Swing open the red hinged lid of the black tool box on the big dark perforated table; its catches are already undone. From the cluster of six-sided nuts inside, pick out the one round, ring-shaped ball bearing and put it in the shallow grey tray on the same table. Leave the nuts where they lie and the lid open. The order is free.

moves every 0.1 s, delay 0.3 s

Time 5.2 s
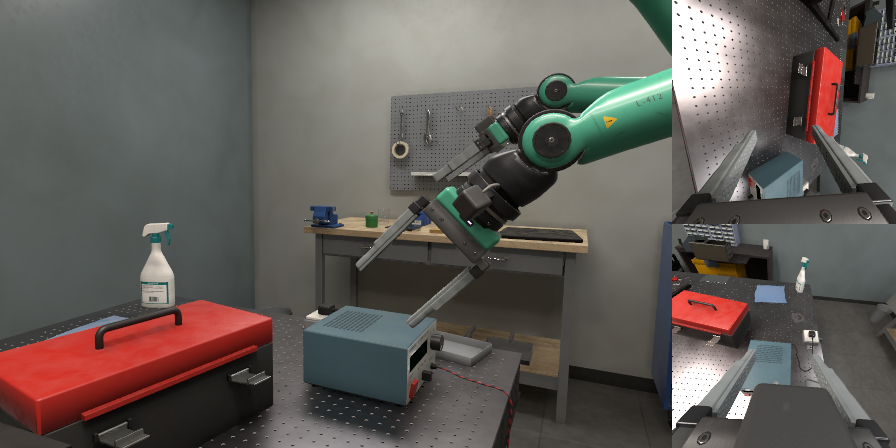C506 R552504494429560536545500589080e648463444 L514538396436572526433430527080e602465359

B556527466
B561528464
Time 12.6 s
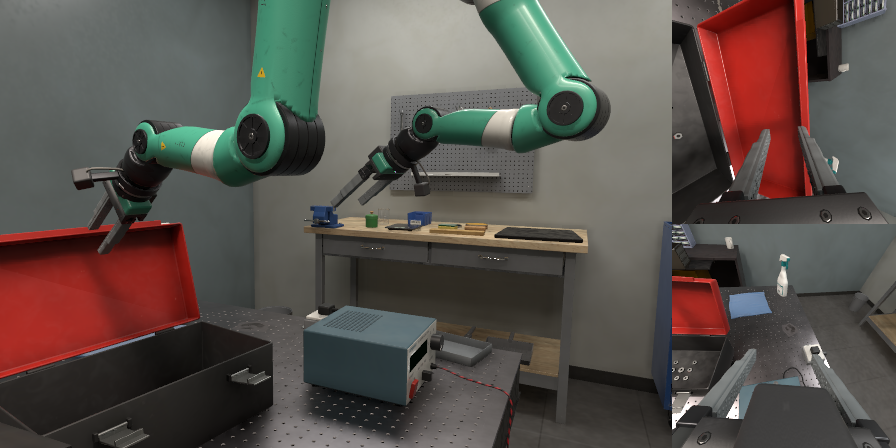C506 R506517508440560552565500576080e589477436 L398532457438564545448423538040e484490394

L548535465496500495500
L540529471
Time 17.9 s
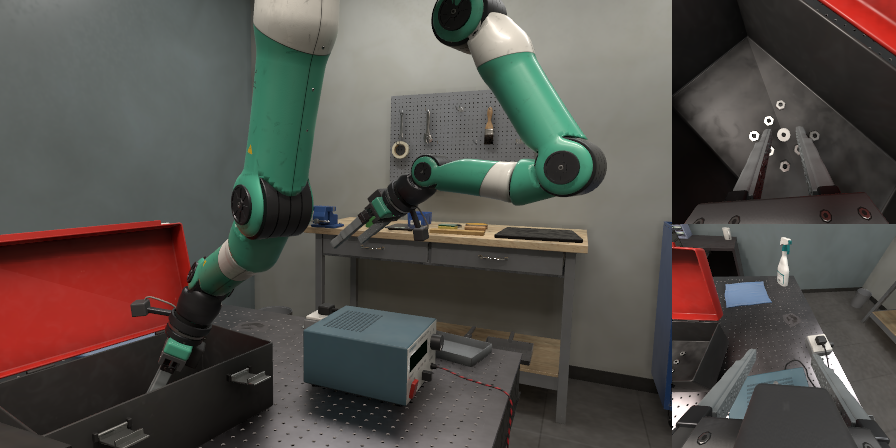C506 R506539508440560552565500576080e589498436 L421601440456590497480494598034e479509405

L500511500498500497500
L500508500
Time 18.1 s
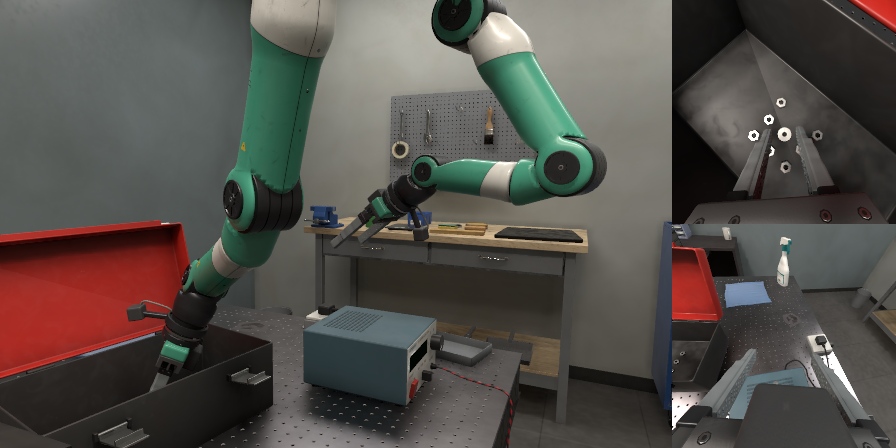C506 R506539508440560552565500576080e589498436 L421603440459591494480497598034e477509407

L500505500
hold
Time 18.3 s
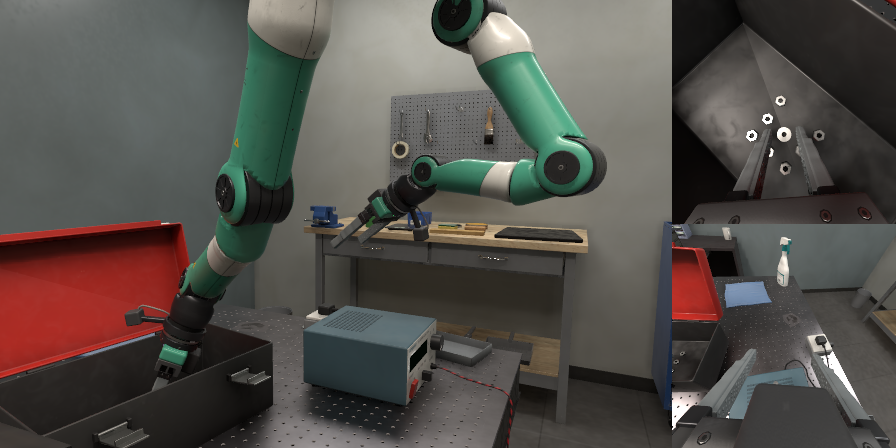C506 R506539508440560552565500576080e589498436 L421605440461592493480499598034e474507411

hold
hold
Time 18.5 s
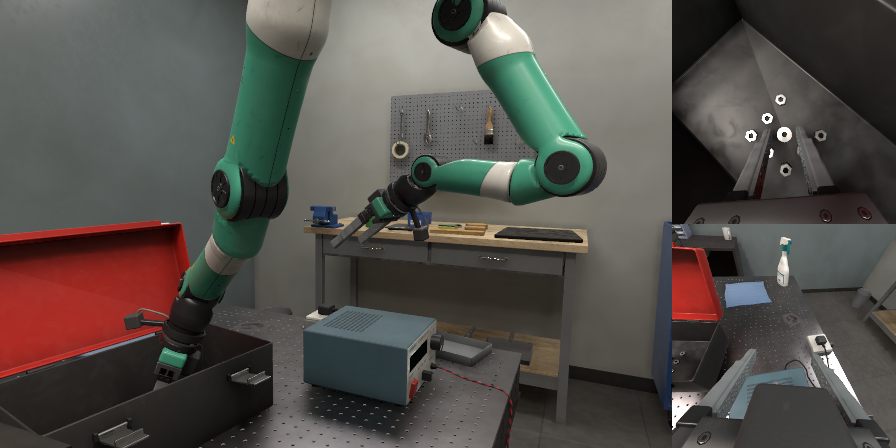C506 R506539508440560552565500576080e589498436 L421607440462592492480500598034e471505414

L500500500500500500466
hold
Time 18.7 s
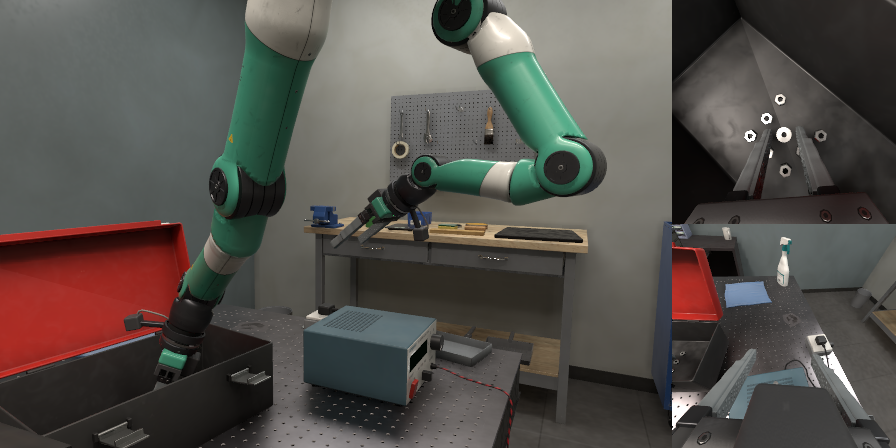C506 R506539508440560552565500576080e589498436 L421607440462592492480500598034e471505414

hold
hold
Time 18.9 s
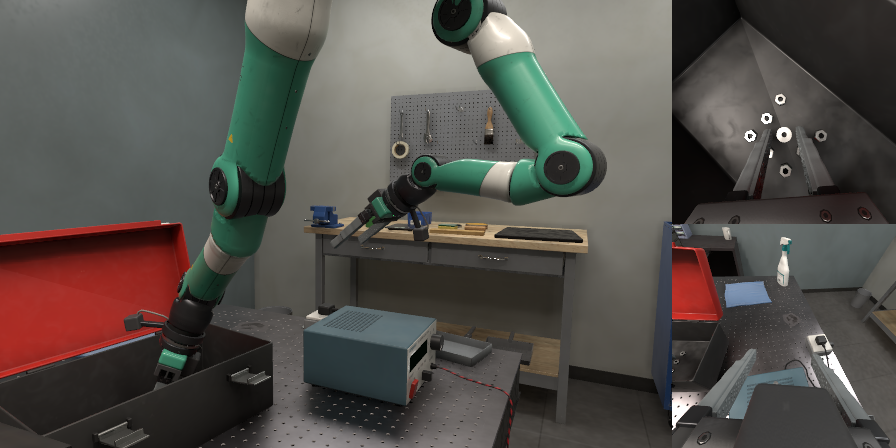C506 R506539508440560552565500576080e589498436 L421607440462592492480500598034e470505414

L500499500
L500492500501500501500
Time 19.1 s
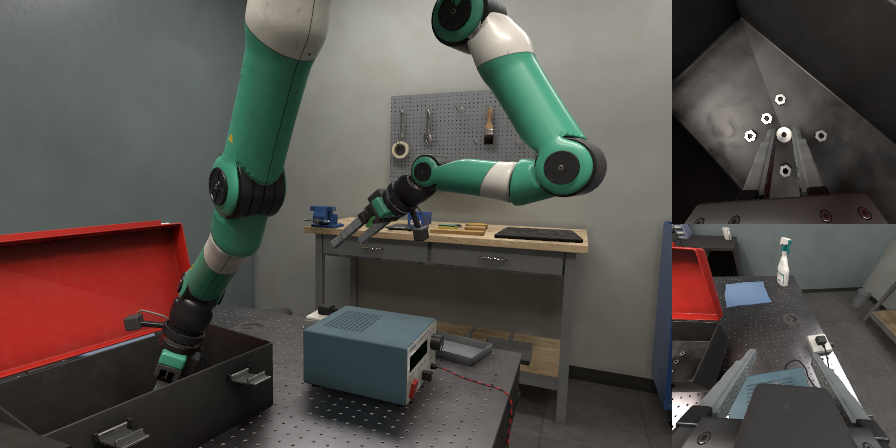C506 R506539508440560552565500576080e589498436 L421607440462592492480500598021e471505414

L500484500502500503500
L500478500505500507500
L500474500508501511500
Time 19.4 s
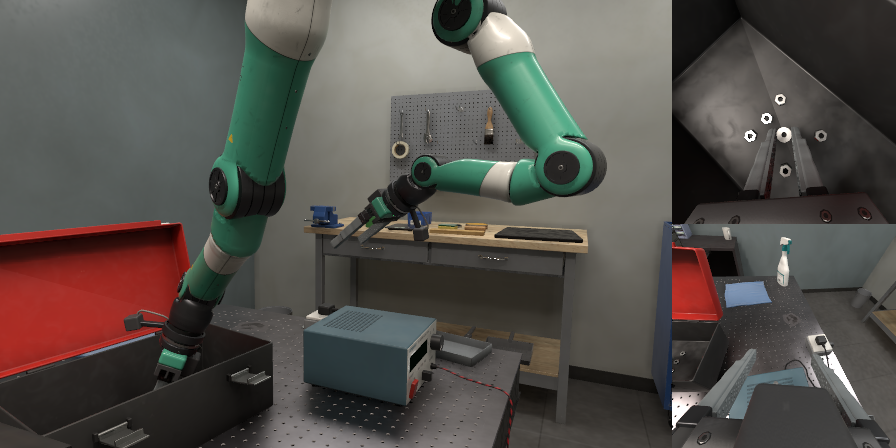C506 R506539508440560552565500576080e589498436 L421607440462592492480500598021e471505414

L499466500512502513500
L499456500515505513500
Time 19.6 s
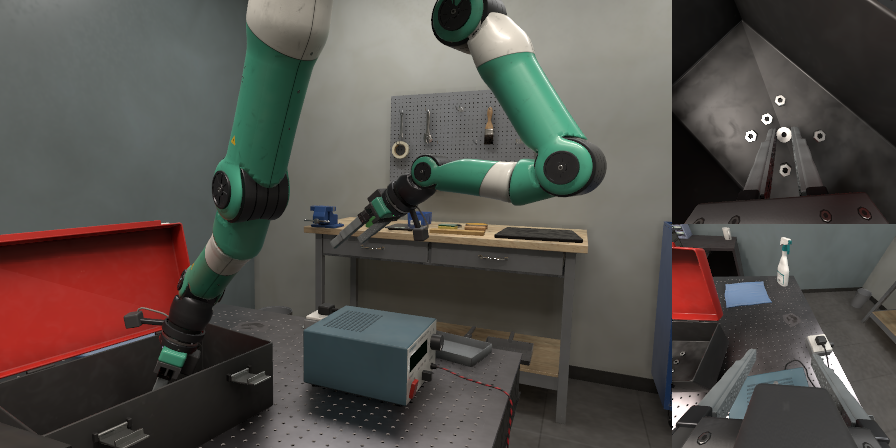C506 R506539508440560552565500576080e589498436 L420605440461592493480499598021e473506411

L500445499517508512500
L503438498518511510500
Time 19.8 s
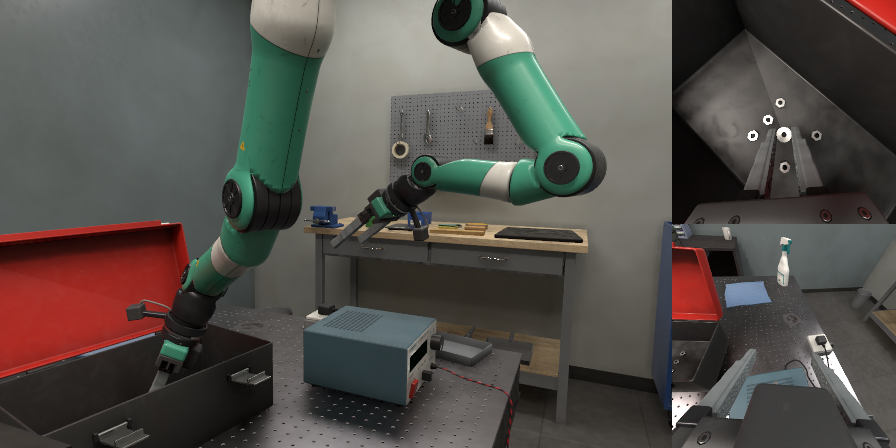C506 R506539508440560552565500576080e589498436 L420601441457590496480495598021e478509406

L509434496519513508500
L516435496519514507500
